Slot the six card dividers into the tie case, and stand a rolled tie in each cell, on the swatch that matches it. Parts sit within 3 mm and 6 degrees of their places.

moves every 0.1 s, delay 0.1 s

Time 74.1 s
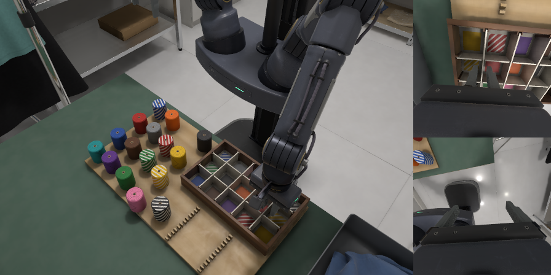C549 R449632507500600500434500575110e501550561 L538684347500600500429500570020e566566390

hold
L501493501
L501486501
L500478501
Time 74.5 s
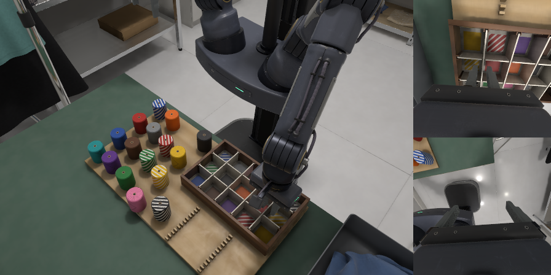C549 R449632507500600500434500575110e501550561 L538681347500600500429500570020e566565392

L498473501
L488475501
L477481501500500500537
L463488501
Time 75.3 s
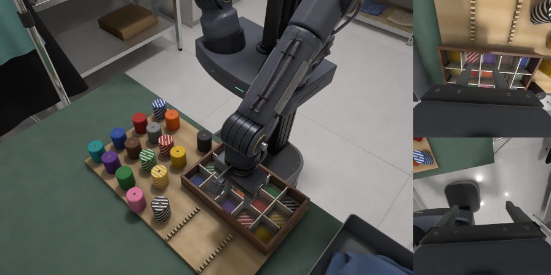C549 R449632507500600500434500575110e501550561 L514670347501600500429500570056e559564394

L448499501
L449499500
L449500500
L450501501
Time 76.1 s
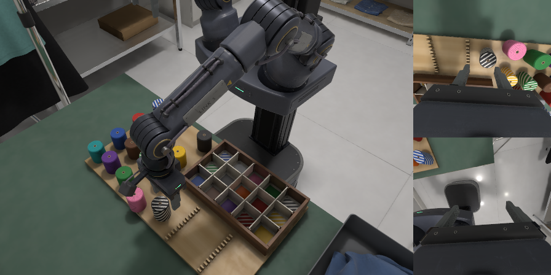C549 R449632507500600500434500575110e501550562 L473672348501600500429500570057e531581392

L493508500
L499505500
hold
hold
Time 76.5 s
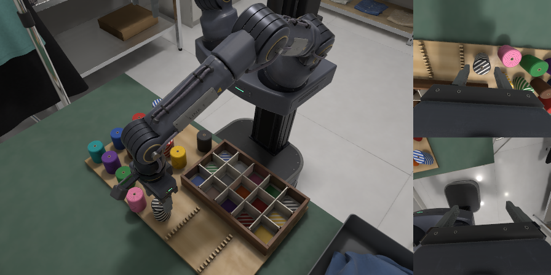C549 R449632507500600500434500575110e501550562 L469675348500600500429500570057e527585391

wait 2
L501505500
L501511500
L501514500
L501511500
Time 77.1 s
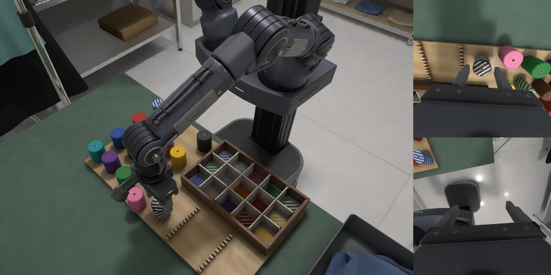C549 R449632507500600500434500575110e501550562 L469678348500600500429500570057e526587391

L501506501
hold
hold
L501499500500500500482
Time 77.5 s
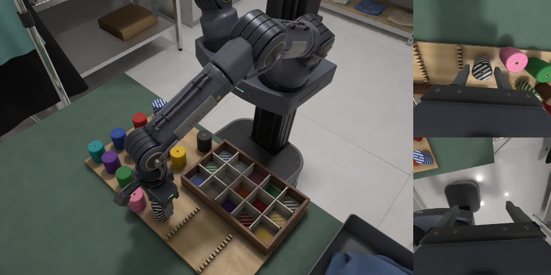C549 R449632507500600500434500575110e501550562 L469681348500600500429500570057e526588390

L501499500
hold
hold
hold
hold
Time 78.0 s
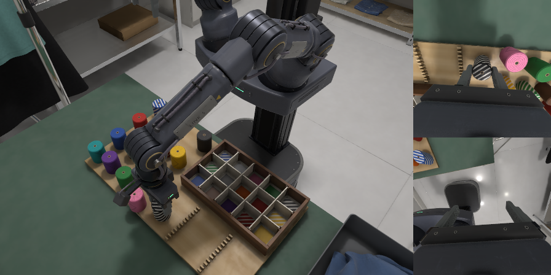C549 R449632507500600500434500575110e501550562 L469681348501600500429500570044e526588390

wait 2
L501492501
L501483501
L501469500
L501460500
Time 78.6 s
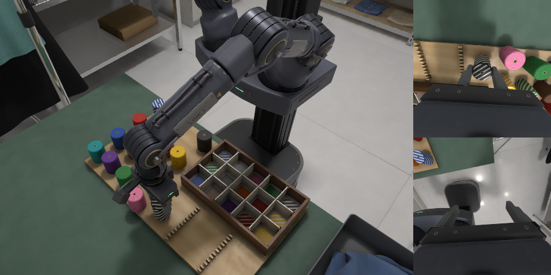C549 R449632507500600500434500575110e501550562 L470676348501600500429500570044e528585391

L505461501
L513467502
L531478502
L546485503
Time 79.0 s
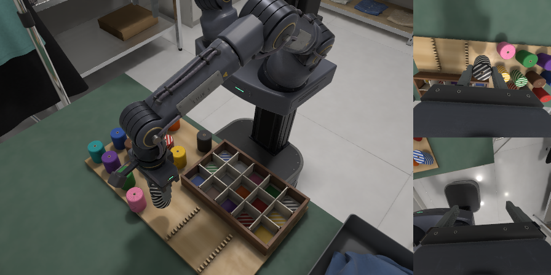C549 R449632507500600500434500575110e501550562 L473661349500600500429500570044e535575394

L554493504
L556497504
L558499504
L557499504
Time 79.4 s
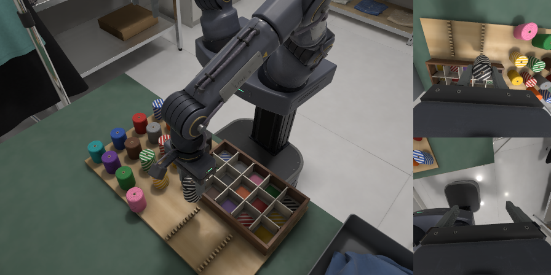C549 R449632507500600500434500575110e501550562 L497658349500600500429500570044e552564396

L557499504
L557499504
L557499505
L556500505
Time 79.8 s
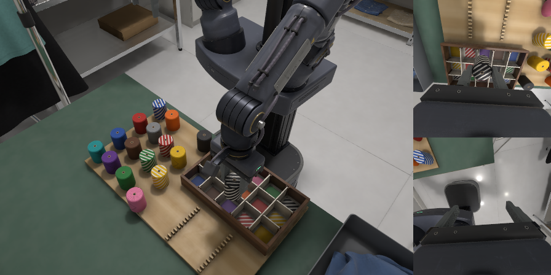C549 R449632507500600500434500575110e501550561 L521658350500600500429500570044e567557401

L556500504
L554501504
L545505503
L537508503
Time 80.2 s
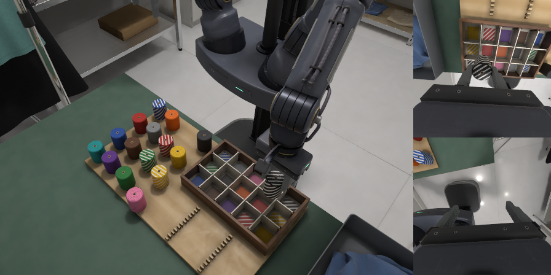C549 R449632507500600500434500575110e501550561 L544659352500600500429500570044e577554406

L523509502
L511509502
L504506501
hold
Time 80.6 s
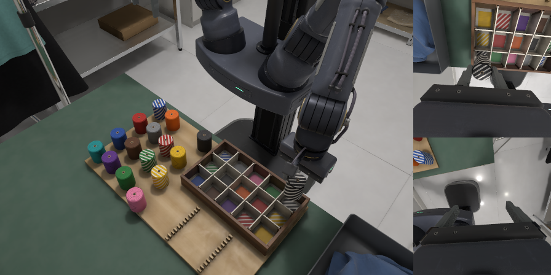C549 R449632507500600500434500575110e501550561 L553663352500600500429500570044e579554406

hold
hold
L500504500
L500511500
L501521501
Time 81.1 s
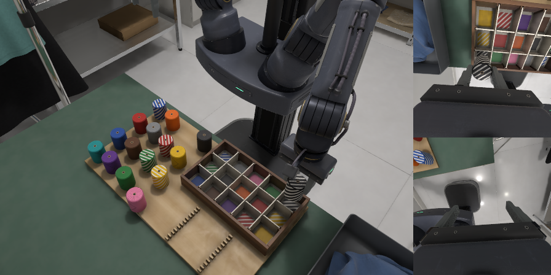C549 R449632507500600500434500575110e501550561 L553665352500600500429500570044e578555404

L501527501
L500526501
L500522501
L501514501
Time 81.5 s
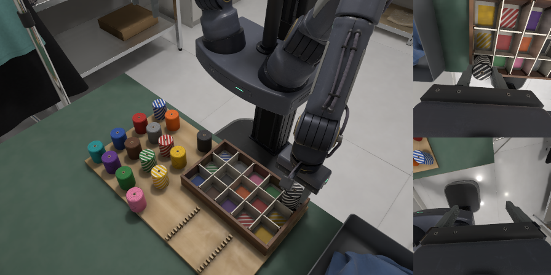C549 R449632507500600500434500575110e501550561 L553676352501600500429500570044e575559398

L501508501500499501513
L500503500
L500501501500500500500
hold
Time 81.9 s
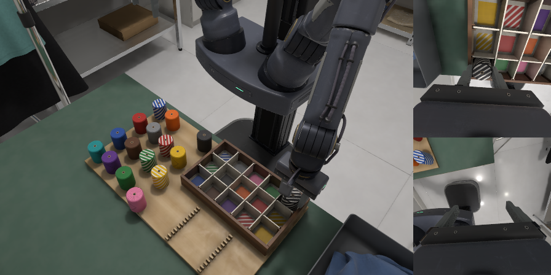C549 R449632507500600500434500575110e501550561 L553679352500600500428500570044e574560396

hold
hold
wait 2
L501493501
L500486501
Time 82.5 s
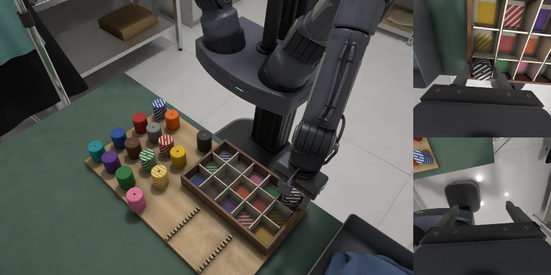C549 R449632507500600500434500575110e501550561 L553679352500600500428500570057e575560397

L496481504
L490480510
L480484520
L470490529
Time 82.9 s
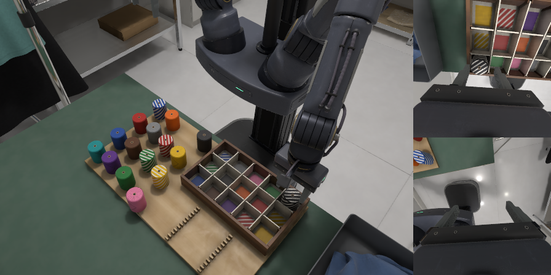C549 R449632507500600500434500575110e501550561 L550672355500600500428500570057e575555403

L464494534
L462498536
L462499536
L462500536
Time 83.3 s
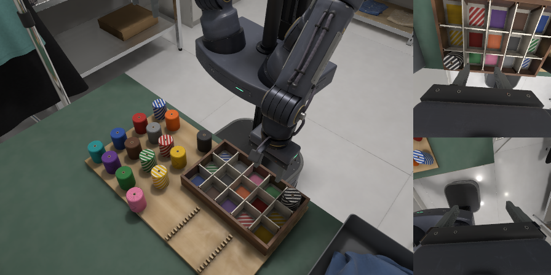C549 R449632507500600500434500575110e501550561 L534670370500600500428500570057e571553407

L462500535
L462499536
L463499536
L463500535
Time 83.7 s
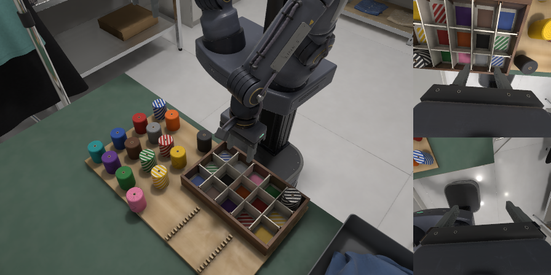C549 R449632507500600500434500575110e501550561 L518670386500600500428500570057e562552410

L463501534
L465502533
L471506528
L478509522
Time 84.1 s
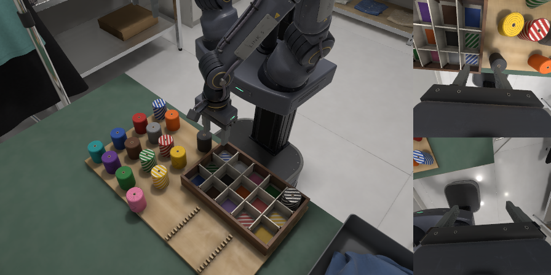C549 R449632507500600500434500575110e501550561 L502671400500600500428500570057e551553413

L487510512
L495509505
L499505502
L501501501
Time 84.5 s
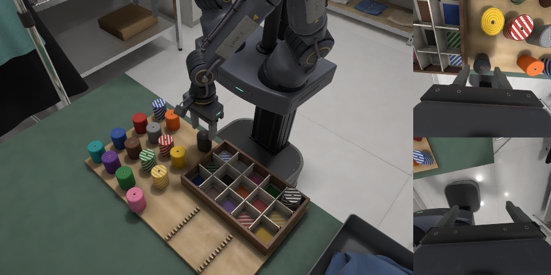C549 R449632507500600500434500575110e501550561 L497675405500600500428500570057e545555413

hold
hold
hold
L501505500
L502512500
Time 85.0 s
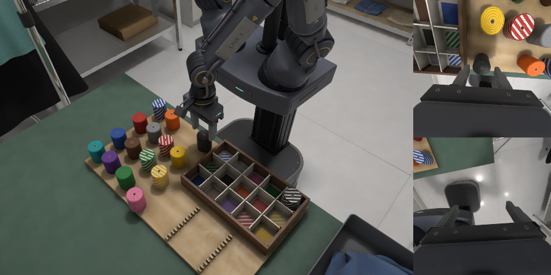C549 R449632507500600500434500575110e501550561 L497675405500600500428500570057e545555413

L502514500e492507494
L501511500e494506495
Le497503498
L501501501
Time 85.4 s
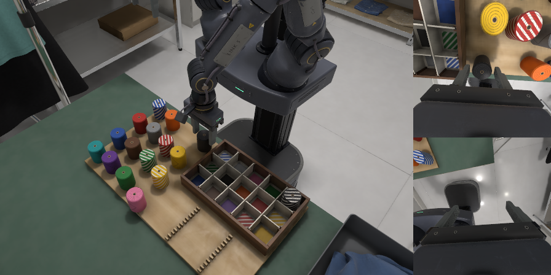C549 R449632507500600500434500575110e501550562 L497681405500600500428500570057e542558411

hold
L501500500500500500483
hold
hold
hold
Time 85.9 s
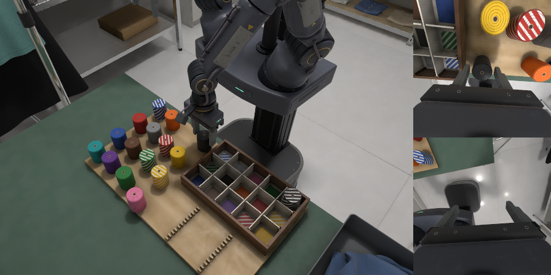C549 R449632507500600500434500575110e501550562 L497681405500600500428500570051e542558411

hold
hold
L501499500499500500495
hold
hold
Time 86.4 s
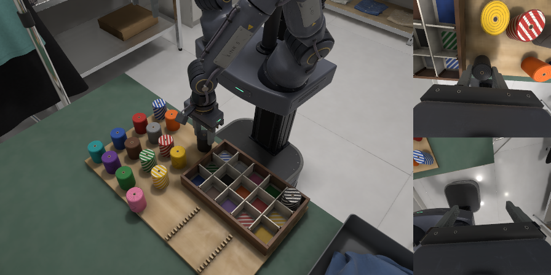C549 R449632507500600500434500575110e501550562 L497681405500600500428501570044e541558411

hold
L501493500
L501486500
L501474501
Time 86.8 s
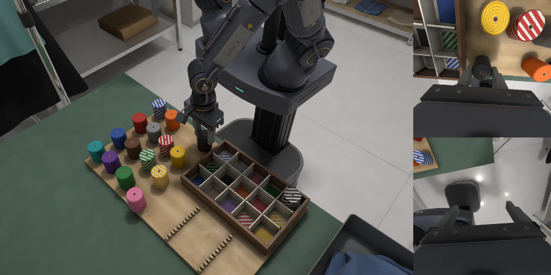C549 R449632507500600500434500575110e501550562 L497679405500600499428501570044e544556412

L501465501
L501464499
L503468495
L509474484
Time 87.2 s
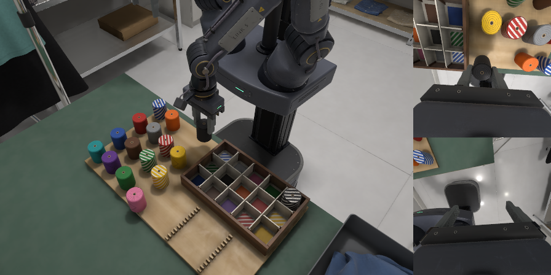C549 R449632508500600500434500575110e501550561 L498665404500600499428501570044e554551415

L515482471
L520490462
L522495456
L522499456
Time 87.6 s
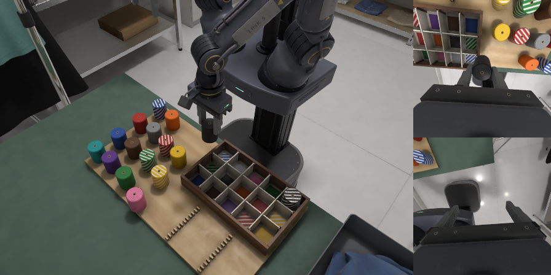C549 R449632507500600500434500575110e501550561 L504659391500600500428500570044e561551412

L520502460
L517506467
L514509474
L509509485
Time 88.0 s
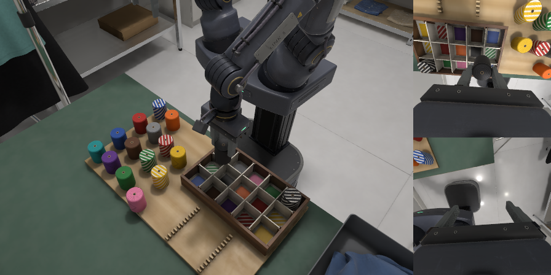C549 R449632507500600500434500575110e501550561 L511660374500600500428500570044e563553408

L504508494
L501504499
L501501500
hold
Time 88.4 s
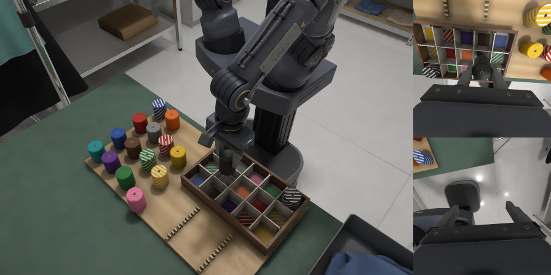C549 R449632507500600500434500575110e501550562 L513663371500600500428501570044e562554406

hold
L501505501
L501511502
L501521502
L501527501
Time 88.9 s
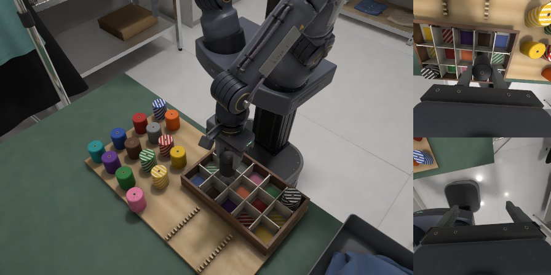C549 R449632507500600500434500575110e501550561 L513667372500600500428501570044e559556404

L501526501500500501500
L501521501
L501514500
L500509500500500500513
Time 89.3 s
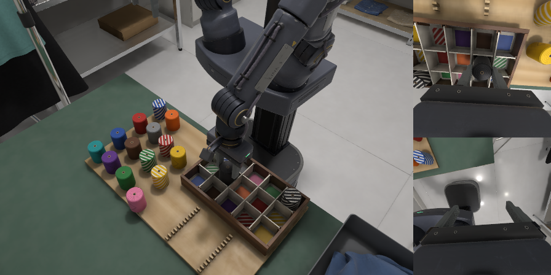C549 R449632507500600500434500575110e501550562 L513678372500600500428500570044e555560400

L500504500
hold
hold
hold
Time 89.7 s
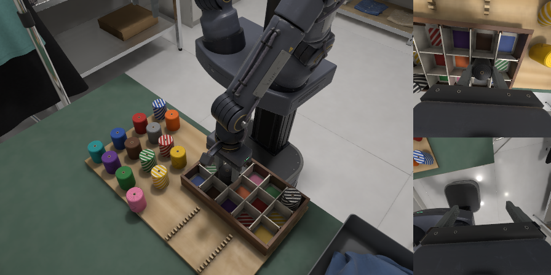C549 R449632507500600500434500575110e501550562 L513679372500600500428500570057e554560400

hold
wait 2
L501492501
L500485501
L493481501
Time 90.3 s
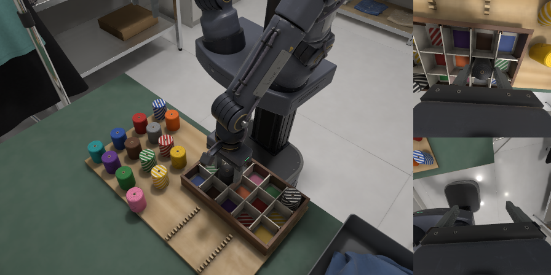C549 R449632507500600500434500575110e501550562 L513677372500600500428500570057e556559401

L484480500
L469485501
L455490501
L447495501
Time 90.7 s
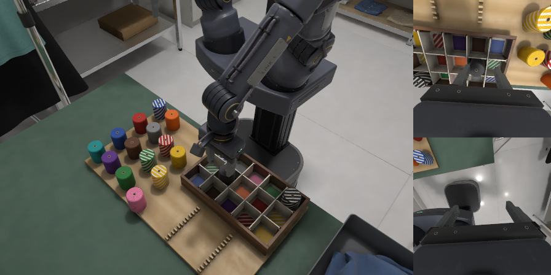C549 R449632507500600500434500575110e501550561 L503670372500600500428500570057e550560403

L446498501
L447501501
L450502501
L456506501
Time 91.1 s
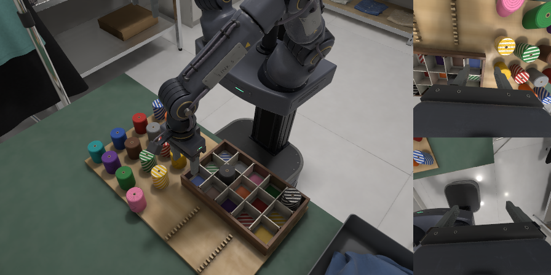C549 R449632507500600500434500575110e501550562 L479670372500600500428500570057e535568402

L467509500
L480510500
L492509500
hold
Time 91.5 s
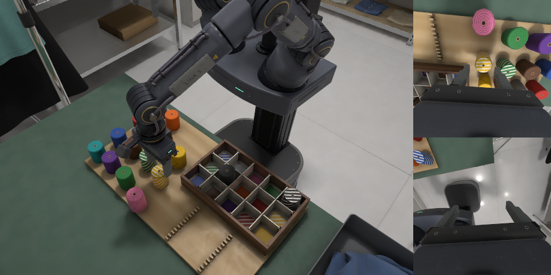C549 R449632507500600500434500575110e501550562 L467674373500600500428500570057e527574401

L501501500
hold
hold
hold
L501506501
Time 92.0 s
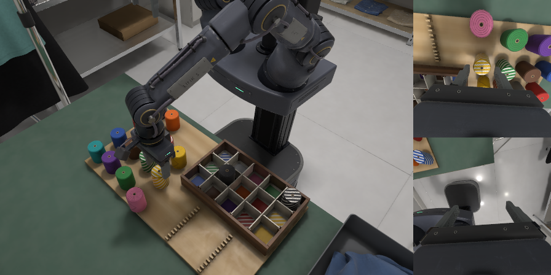C549 R449632507500600500434500575110e501550562 L466675373500600500428500570057e527575401

L501512500
L502513500
L501510500
L501506501
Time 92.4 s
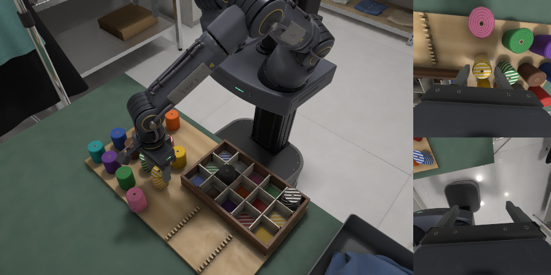C549 R449632507500600500434500575110e501550562 L466680373500600500428500570057e525577400

hold
hold
L501499500500500500483
hold
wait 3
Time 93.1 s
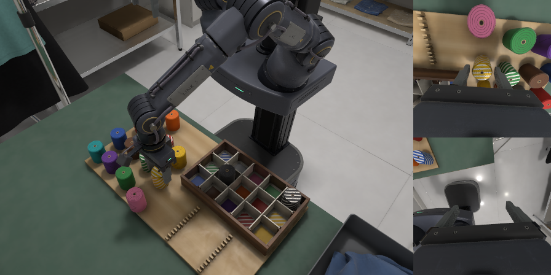C549 R449632507500600500434500575110e501550562 L467681373500600500428500570045e525577400

hold
hold
L501499500500500500495
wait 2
L501492501
L501483501
L501470501
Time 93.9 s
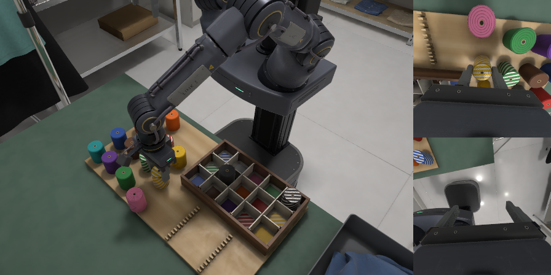C549 R449632507500600500434500575110e501550562 L467679373500600500428500570044e526576401

L501461500
L505461498
L512467496
L527476490
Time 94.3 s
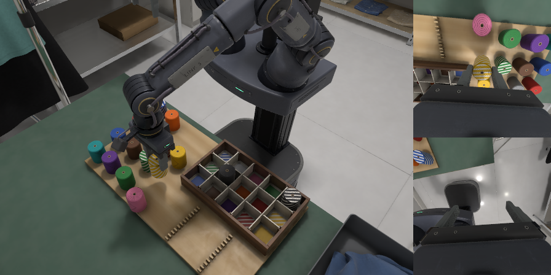C549 R449632508500600500434500575110e501550562 L468664372500600500428500570044e532569403

L543485484
L551492481
L552497481
L554499480
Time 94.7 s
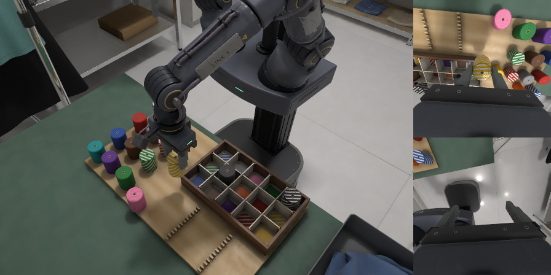C549 R449632507500600500434500575110e501550562 L485658365500600500428500570044e546562402

L553500480
L552499481
L554499481
L553499481
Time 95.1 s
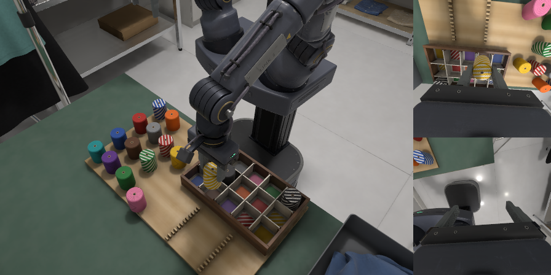C549 R449632507500600500434500575110e501550562 L508658356500600500428500570044e559558401

L553500480
L551500481
L551502482
L543505485
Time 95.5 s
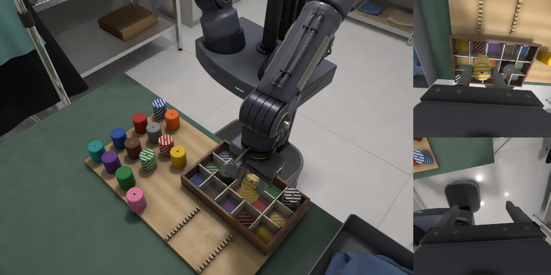C549 R449632507500600500434500575110e501550562 L528658348500600500428500570044e567557401

L533508488
L520509492
L510508497
L503505500
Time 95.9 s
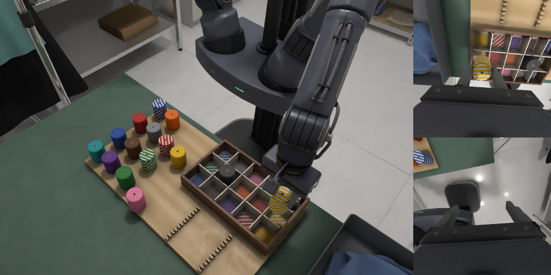C549 R449632507500600500434500575110e501550561 L543662342500600500428500570044e572559399

hold
hold
hold
L501504501
